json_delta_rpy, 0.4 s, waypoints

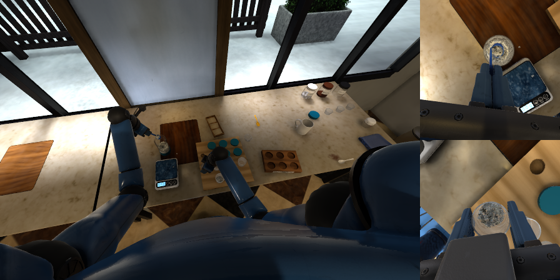R 440 -47 102, 18 29 -94, 84 -54 -1, 51. L 624 230 258, 30 -16 -94, -71 -70 -10, 6. Base. Head -10 57. Camera 99 -13 922, 53 -10 -84, -18 -98 0

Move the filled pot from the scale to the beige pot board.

{"right": {"position": {"x": -24.2, "y": -99.7, "z": 0.3}, "rotation": {"roll": -0.6, "pitch": 0.1, "yaw": -5.2}, "grip": 0.51}, "left": {"position": {"x": 0.1, "y": 0.2, "z": -0.1}, "grip": 0.00}, "head": {"pan": 0.0, "tilt": -0.1}}
